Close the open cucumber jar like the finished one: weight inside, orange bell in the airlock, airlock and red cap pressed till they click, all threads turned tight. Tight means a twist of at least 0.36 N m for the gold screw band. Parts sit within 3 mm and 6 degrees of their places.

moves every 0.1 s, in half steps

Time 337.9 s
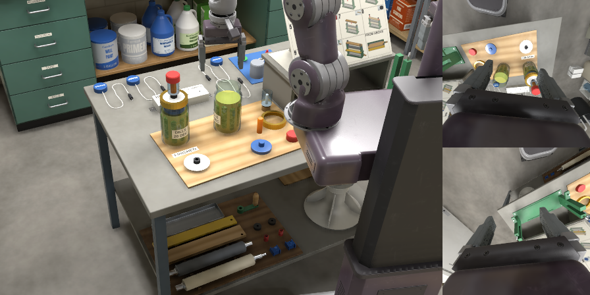C538 R669685606500600499401500485094e662580557 L509685572500600500401500486094e540578533

R500498498 L500498498
B504497500
B515488500
B527479501
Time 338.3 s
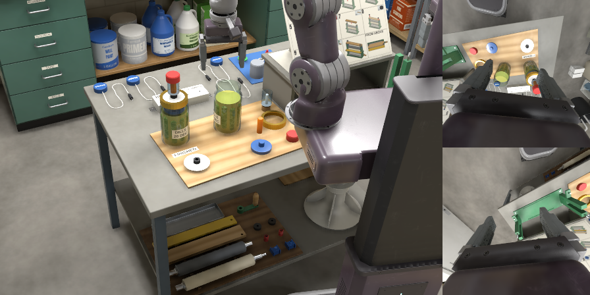C538 R670684609501600500401501485094e663580560 L510685574500600501401500485094e542578536

B533474501
B533474501
B526479500
B513490500
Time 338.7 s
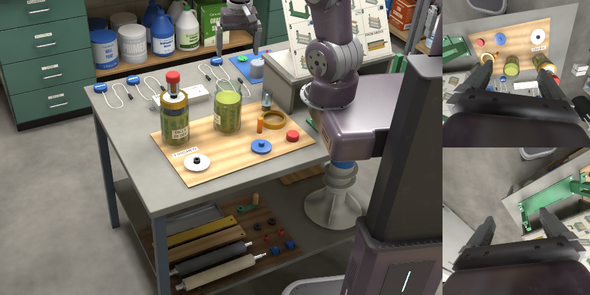C538 R681686627500600498401499485094e672580575 L521685593499600499401499485094e550578551

hold
hold
hold
hold
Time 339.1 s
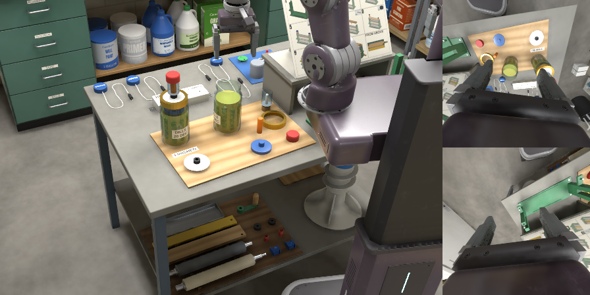C538 R678684623500600500401500485094e672579575 L519684588500600501401500485094e551578551

hold
hold
hold
hold
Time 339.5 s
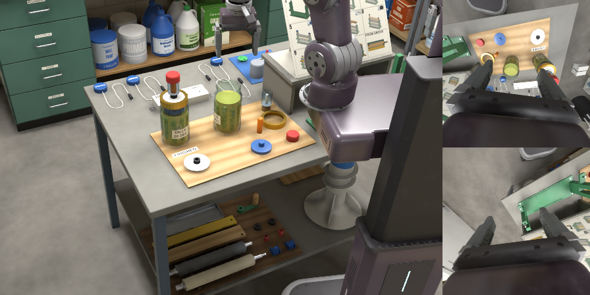C538 R680685625500600499401500485094e672580576 L520685590500600500401500485094e551578551

hold
L506518500500500500460
L514540503500500500460
L523564506500500500462
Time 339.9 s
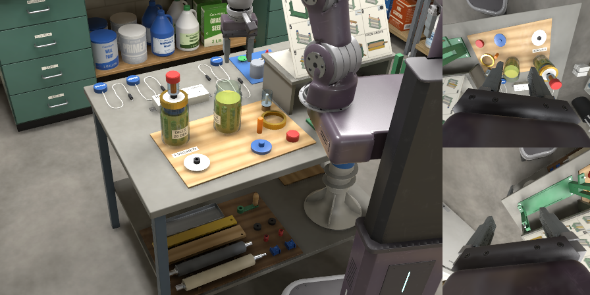C538 R679685625500600499401500485094e672580576 L521689590500600500401500485053e549580554

L528582505
L530594504
L532594504
L534596505
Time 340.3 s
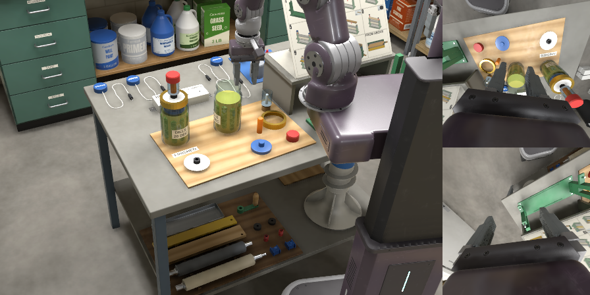C538 R679685625500600499401500485094e672580575 L527709592500600499401500485042e545590565

L531596506
L531594506
L531596506
L531596506
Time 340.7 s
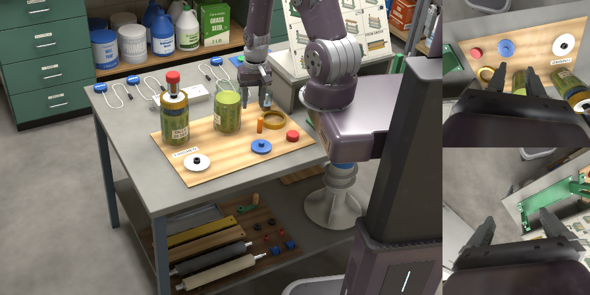C538 R679685625500600499401500485094e672580575 L534731594500600499401500485042e543606579

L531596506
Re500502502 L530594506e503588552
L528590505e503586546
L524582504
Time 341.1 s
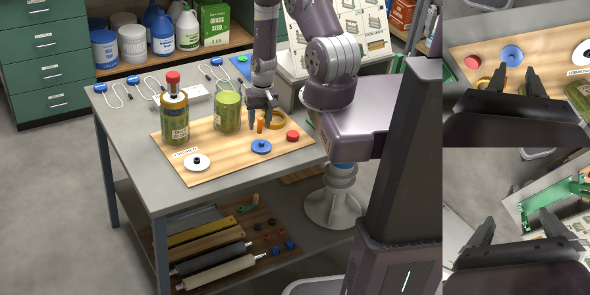C538 R679685625500600499401500485094e672580575 L541754595500600499401500485042e543625590

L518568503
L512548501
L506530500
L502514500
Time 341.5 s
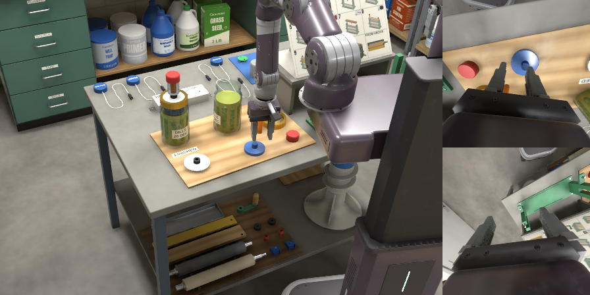C538 R679685625500600499401500485094e672580575 L543764596500600500401500485042e545637593

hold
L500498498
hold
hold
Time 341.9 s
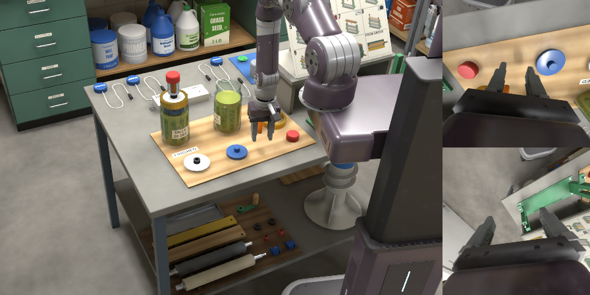C538 R679685625500600499401500485094e672580575 L543764596500600500401500485042e545637593

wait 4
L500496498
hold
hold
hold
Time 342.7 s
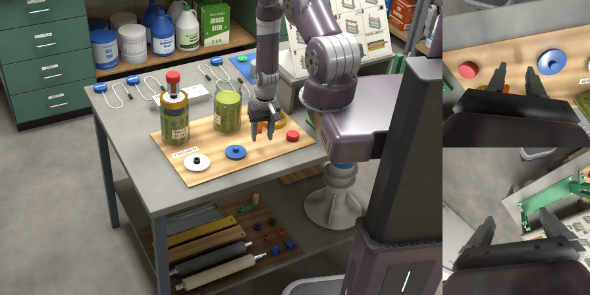C538 R679685625500600499401500485094e672580575 L543764596500600500401500485042e545637593

L485500494
L468500488
L445498480
L430498474
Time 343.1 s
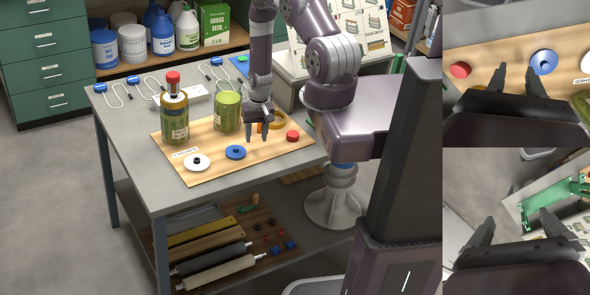C538 R679685625500600499401500485094e672580575 L536764594500600500401500485042e538637590

L432500474
L443500479
L460498486
L475498492
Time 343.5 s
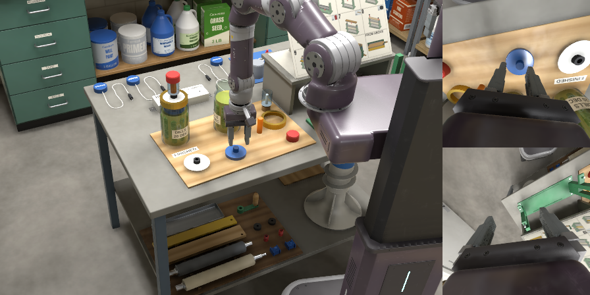C538 R679685625500600499401500485094e672580575 L523764589500600500401500485042e528637584

L491498496
hold
hold
hold
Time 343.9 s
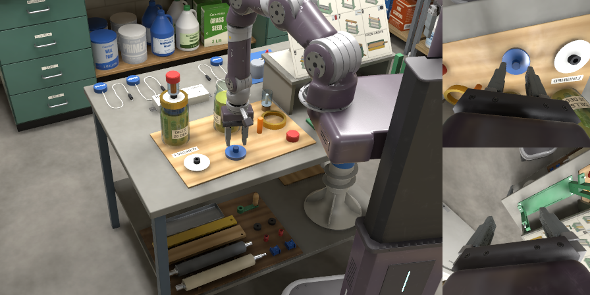C538 R679685625500600499401500485094e672580575 L522764589500600500401500485042e527637583

hold
L500512498
L501526496
L500528498
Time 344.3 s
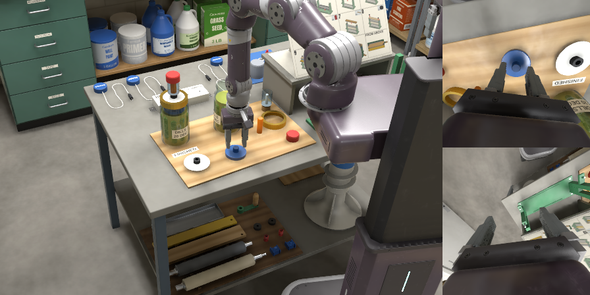C538 R679685625500600499401500485094e672580575 L522767589500600500401500485042e527640583

L502524499
L502514499
L500508498
hold
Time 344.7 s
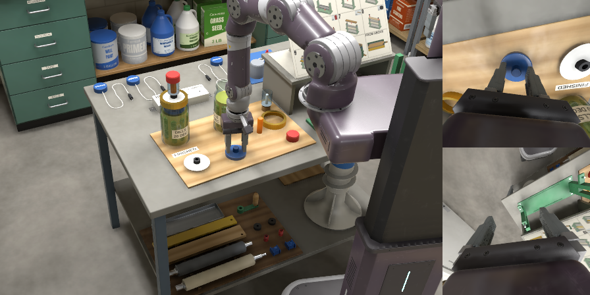C538 R679685625500600499401500485094e672580575 L522771589500600500401500485042e527644584

hold
L502498499500500500470
hold
hold
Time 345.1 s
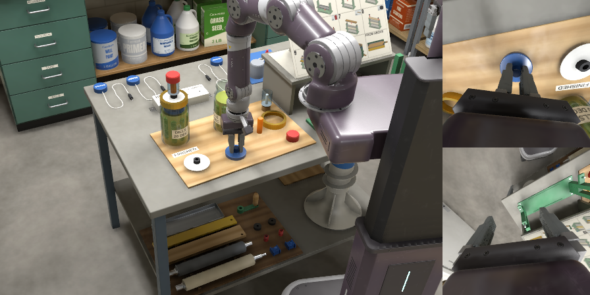C538 R679685625500600499401500485094e672580575 L522771589500600500401500485019e527644584

L500498498
hold
hold
L500478500500500500504
L500452502
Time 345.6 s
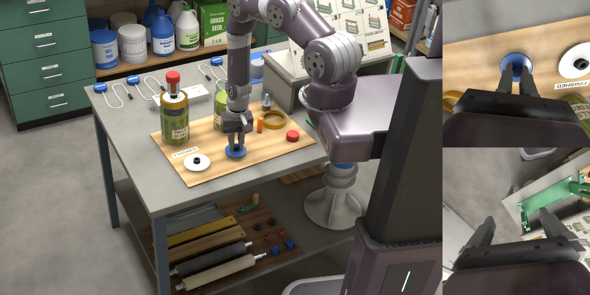C538 R679685625500600499401500485094e672580575 L522768589500600500401500485019e527643584

Re501500502 L500424508e518430486
L500404515e528414480
Re498500501 L499396518e525408482
L497396520
